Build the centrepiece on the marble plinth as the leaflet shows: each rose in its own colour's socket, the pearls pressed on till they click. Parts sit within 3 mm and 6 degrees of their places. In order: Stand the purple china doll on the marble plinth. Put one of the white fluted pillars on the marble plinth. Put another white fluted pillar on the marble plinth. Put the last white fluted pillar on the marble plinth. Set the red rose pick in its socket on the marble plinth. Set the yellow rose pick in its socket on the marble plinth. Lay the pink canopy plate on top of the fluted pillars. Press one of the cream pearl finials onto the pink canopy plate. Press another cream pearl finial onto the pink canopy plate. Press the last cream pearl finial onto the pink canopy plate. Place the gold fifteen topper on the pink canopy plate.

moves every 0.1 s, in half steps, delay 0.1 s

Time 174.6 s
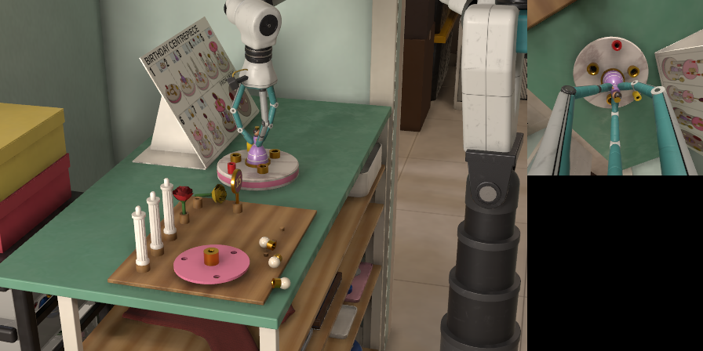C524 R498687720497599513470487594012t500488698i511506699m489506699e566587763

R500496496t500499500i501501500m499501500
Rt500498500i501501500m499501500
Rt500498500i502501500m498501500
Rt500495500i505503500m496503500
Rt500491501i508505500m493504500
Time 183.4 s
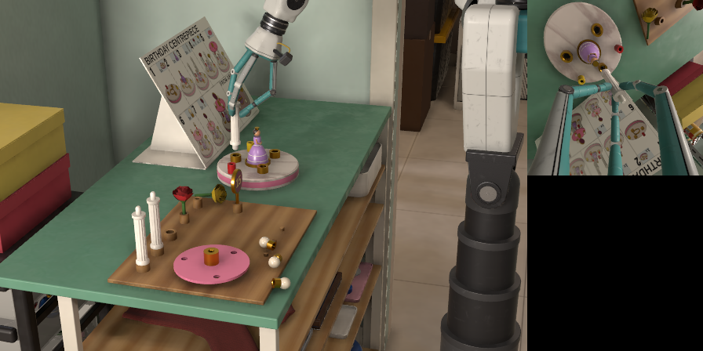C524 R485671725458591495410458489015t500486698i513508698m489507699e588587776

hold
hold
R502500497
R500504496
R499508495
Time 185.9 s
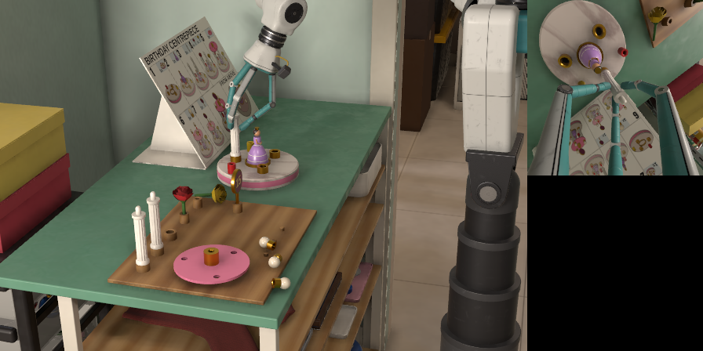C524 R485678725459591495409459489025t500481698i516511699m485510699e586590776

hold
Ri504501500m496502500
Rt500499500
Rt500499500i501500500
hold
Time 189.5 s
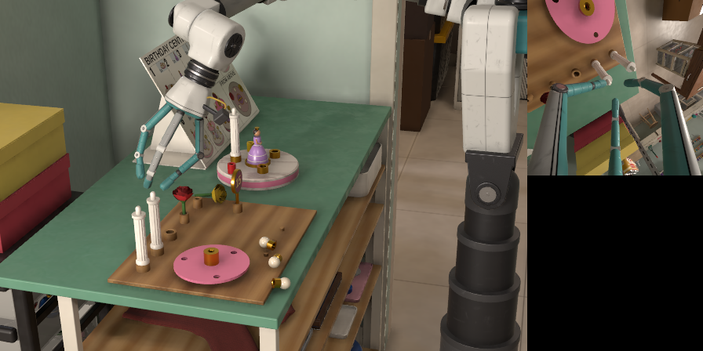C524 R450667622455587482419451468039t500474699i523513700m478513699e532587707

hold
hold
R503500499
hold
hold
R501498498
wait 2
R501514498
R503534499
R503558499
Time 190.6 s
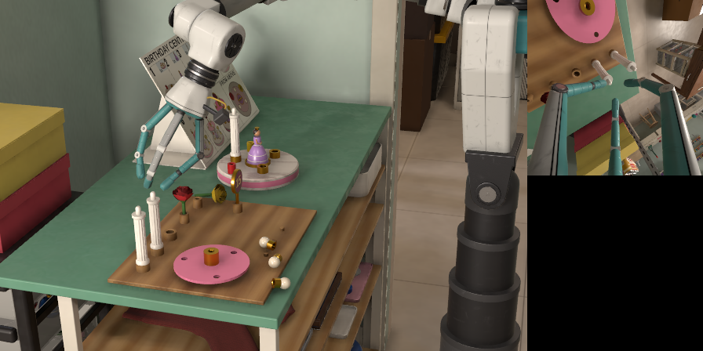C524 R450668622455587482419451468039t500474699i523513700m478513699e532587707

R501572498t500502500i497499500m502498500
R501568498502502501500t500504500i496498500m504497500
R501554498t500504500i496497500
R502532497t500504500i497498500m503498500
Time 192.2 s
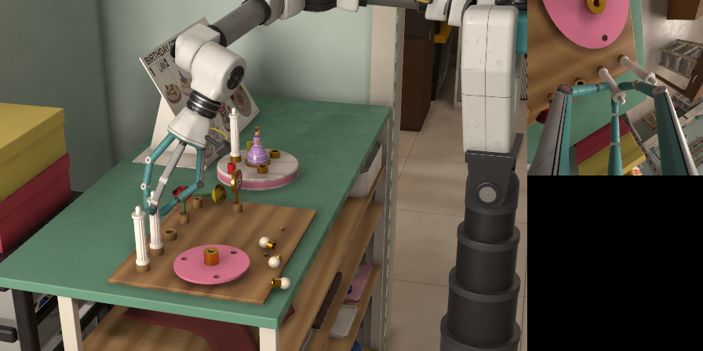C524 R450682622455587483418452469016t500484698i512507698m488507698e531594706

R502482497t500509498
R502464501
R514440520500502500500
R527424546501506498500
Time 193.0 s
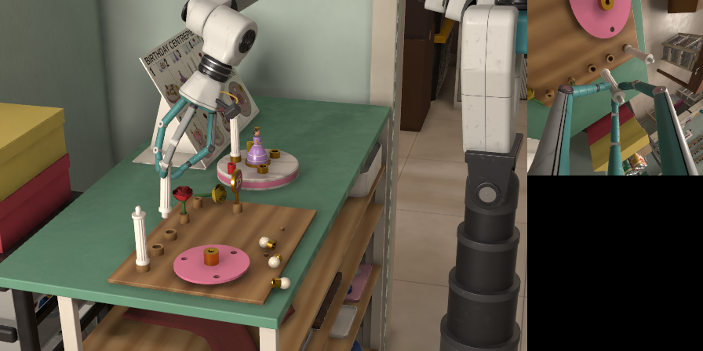C524 R458665637455588486416453475016t500484699i512506698m488507698e537581721

R573422629500518496500e571438609
R575428630500518496500
R576432632500520496500
R576438632500520496500
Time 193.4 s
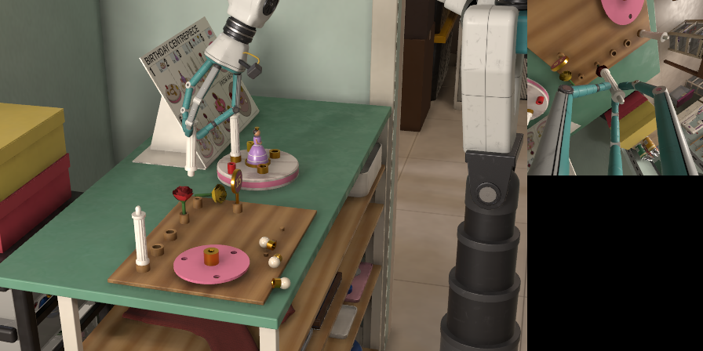C524 R468654656455589490413453482016t500484699i512506698m488507698e546573735

R576442635503520495500
R578448636503520495500i487494496e603476597
R580456637502520497500e609484594
R580464640502520497500e617494594
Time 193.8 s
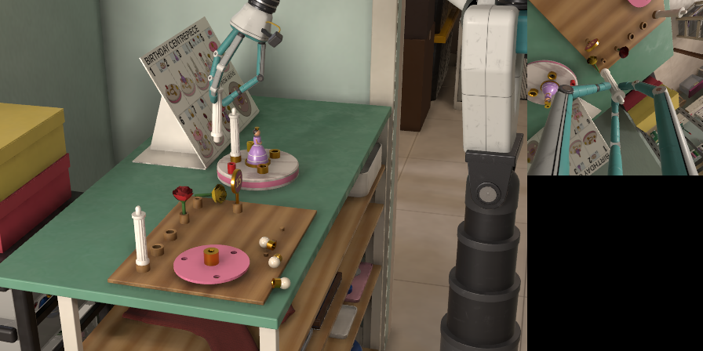C524 R480645679455589495411455492016t500484699i511507698m488507698e561568752

R580476640500520496500e620506589
R579486642502522497500
R579504639502522497500
R578524636501520498500
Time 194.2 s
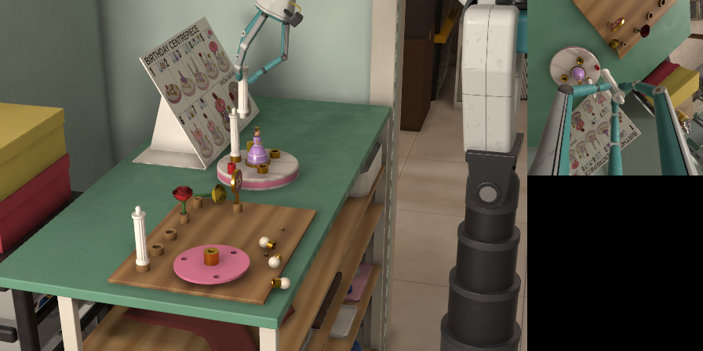C524 R494642705456590501410456503016t500484699i511507699m488507698e586569769

R571554628501518498500m513494495e617556566
R563582614501516498500e603558553
R551608588501514498500
R536622561501510498500
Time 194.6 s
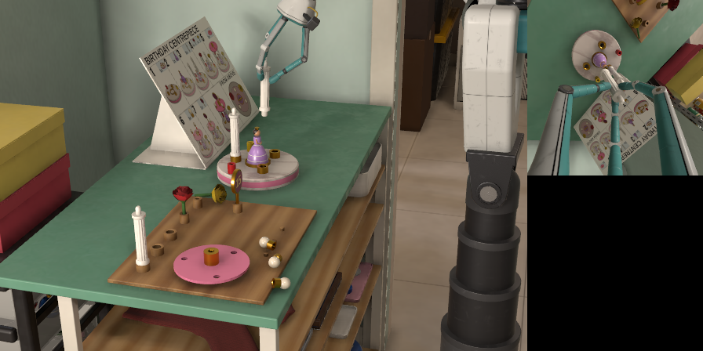C524 R505653725457590505411457512016t500484699i511507699m488507698e602577779

R522612534
R511588516
R505552503
R504526498
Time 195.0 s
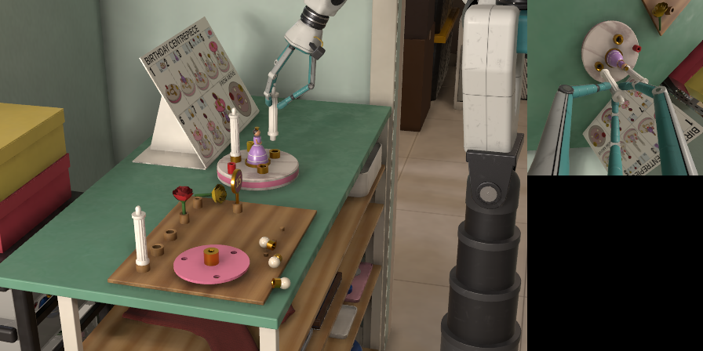C524 R508668730458590506411457514016t500484699i511507699m488507698e604584781

hold
hold
hold
hold
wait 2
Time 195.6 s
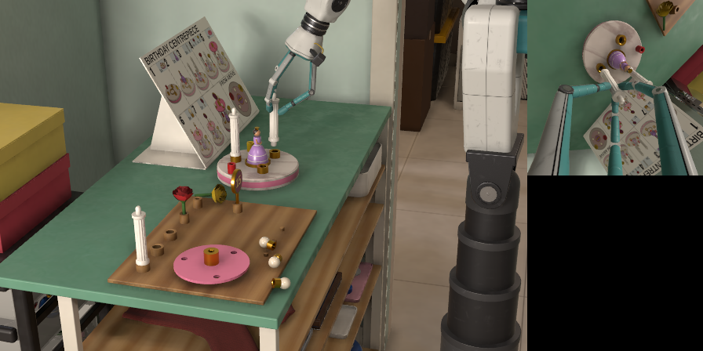C524 R508670730458590506411457514016t500484699i511507699m488507698e604585781

R501498498
R501502498501502498500
R501506498
R500510496504500498500
R500512496m514495495
R500514496
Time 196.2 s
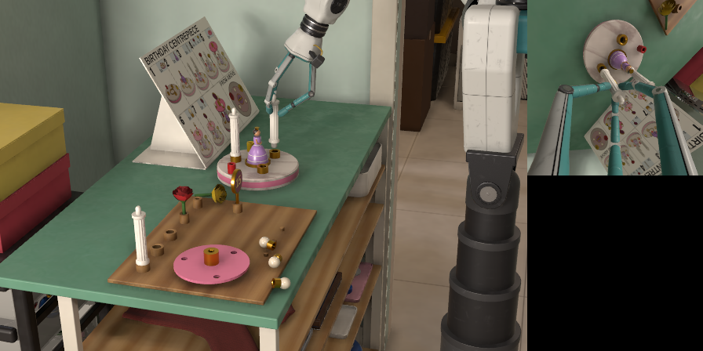C524 R508672730459591507410458513016t500484699i512507699m488507698e602585781

R500514496501500498500
R502514497
R502514497
R502512497
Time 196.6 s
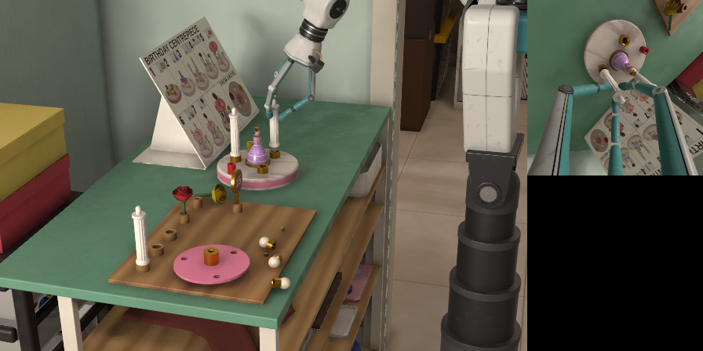C524 R508675730459591508410459513016t500485699i512507699m489508698e601586781

R502512497
R501512498
R501512498
R502508497
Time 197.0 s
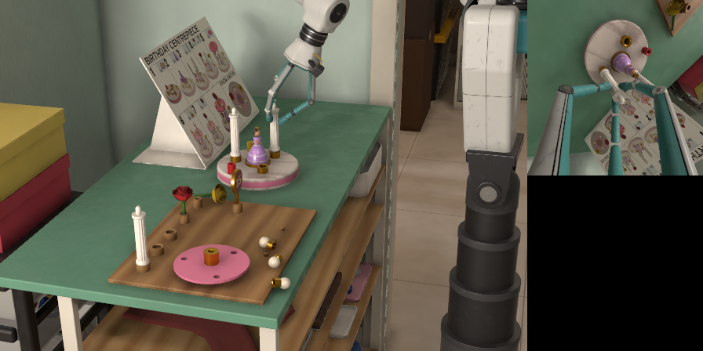C524 R508677730459591508410459513016t500485699i512507699m489508698e601587781

R502504497
Ri486493495m513493495
hold
R501498498
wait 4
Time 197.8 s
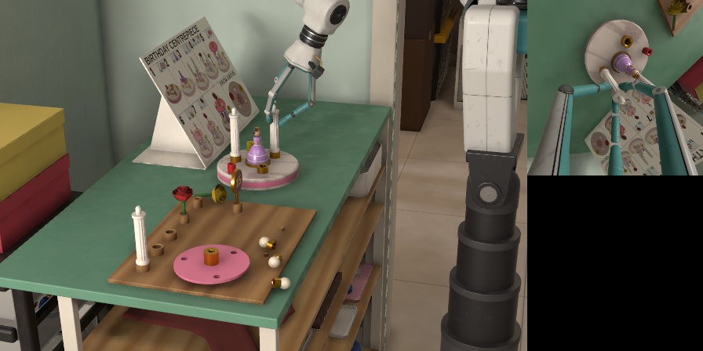C524 R508677730459591508410459513016t500485699i511507699m489508698e601587781

hold
Rt500505499i491495497m509496497
Rt500501499i498499499m502499499
Rt500499500i501500500m499500500
Rt500499500i501501500m499501500
R500498496t500498500i501501500m499501500
Rt500497500i502501500m498501500
Rt500493500i507504500m494503500
Rt500493500i508504500m492504500
Ri507503500
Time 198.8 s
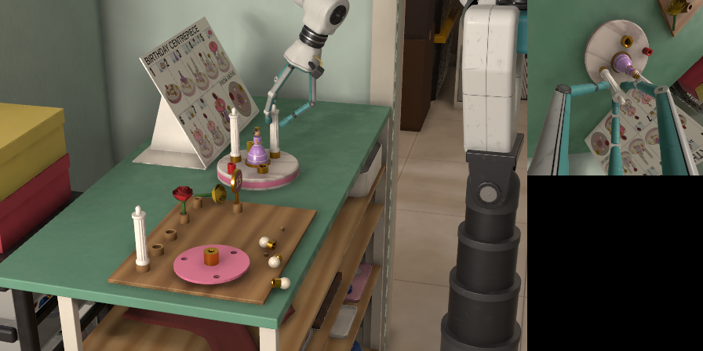C524 R508678730459591508410459513026t500479699i516510699m484510699e600587781

Rt500497501m496501501
hold
hold
hold
R502478497
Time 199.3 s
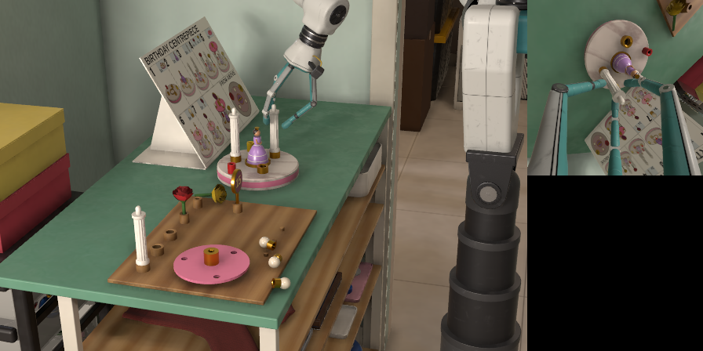C524 R508678729459591508410459513040t500473700i523513699m477513700e600587781

R500456496
R495424485500498500500
R485406466500496500500
R467416430500490500500
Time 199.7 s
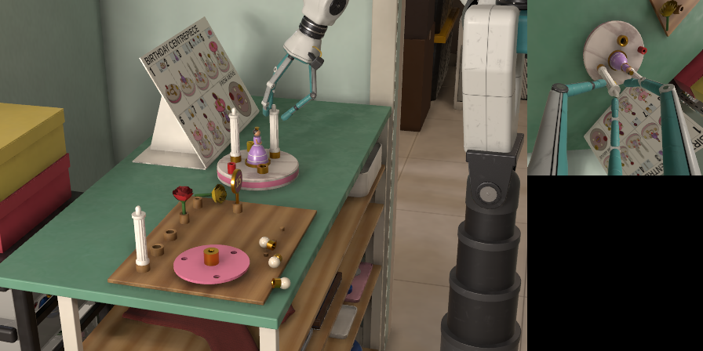C524 R507670729459591507410459513040t500473700i523513699m477513700e601585780

R449438394500486500500e415456459
R433462368500482500500e388460446
R427476355499480502500e379466434
R427484351499480502500e381478430
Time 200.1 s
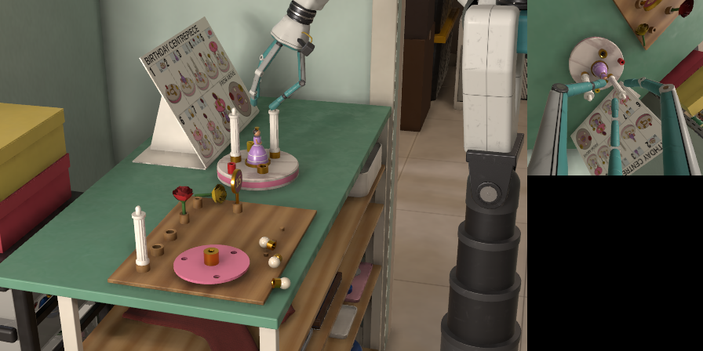C524 R499661713459591504409459506040t500473700i523513699m477513700e590578775

R429488352496480502500e387486424
R429492352496480502500e391492420
R428494354498480503500
R427496351498478503500
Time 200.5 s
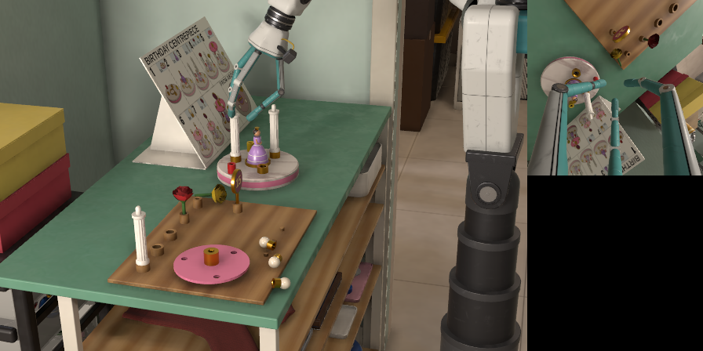C524 R487659689458591499409458497040t500473700i523513699m477513700e570574762

R429498352498478503500
R427498351497480505500
R429502352497480505500e417516396
R427502351499480506500
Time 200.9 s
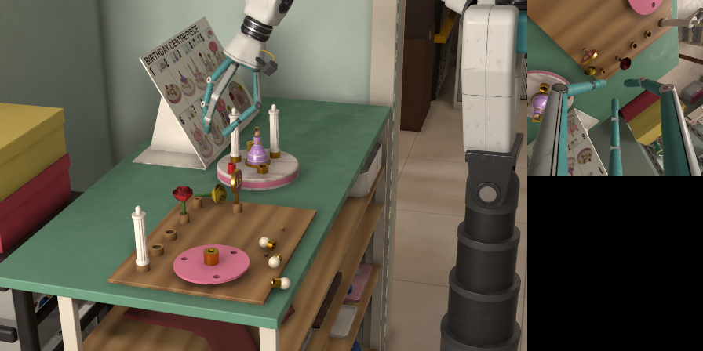C524 R475659666458590493411457487040t500473700i523513699m477513700e553575746

R427504351499480506500
R429506352499480506500
R429508352499480506500
R429512352498480508500
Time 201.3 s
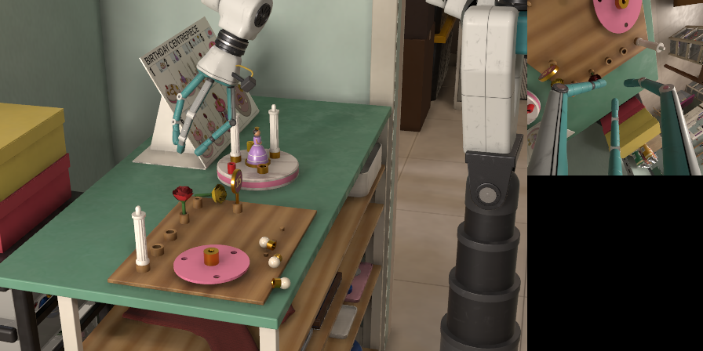C524 R461660639457589487414455476040t500473700i523513699m477513700e538580723

R428516354498480508500
R431520360498480508500
R435524369499482506500
R451528395499486506500
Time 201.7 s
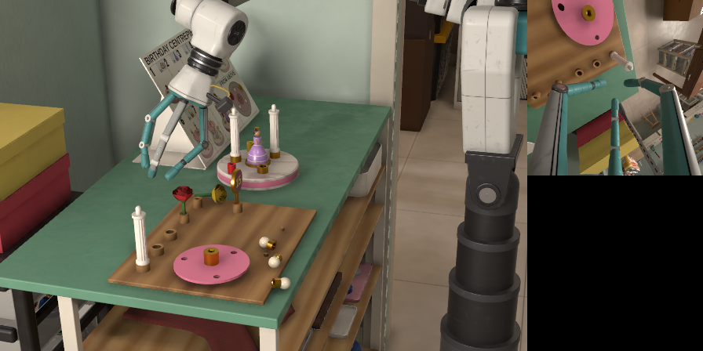C524 R450663616456588482418453467040t500473700i523513699m477513700e531588702

R464528423499490506500
R480520456
hold
hold
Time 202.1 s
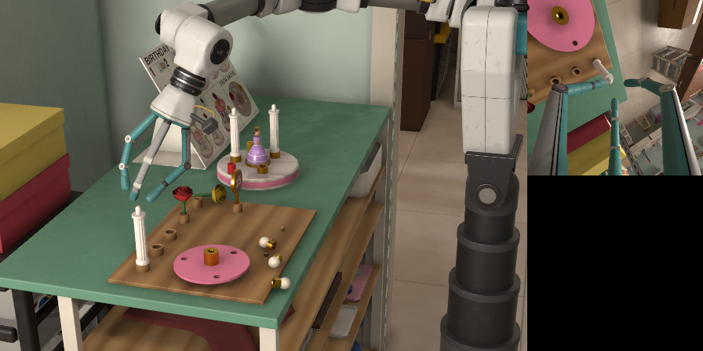C524 R445667607455587480421451464040t500473700i523513699m477513700e530592693

hold
hold
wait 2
R504516500
R506534501500498500500
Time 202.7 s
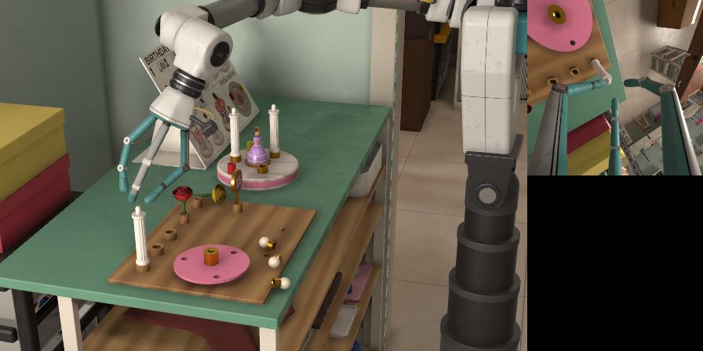C524 R444667606455587479421450464040t500473700i523513699m477513700e530593693

R507560500
R506574501t500503500i498499500m503499500
R504570500t500506500i496498500m505498500
R503554499m505497500
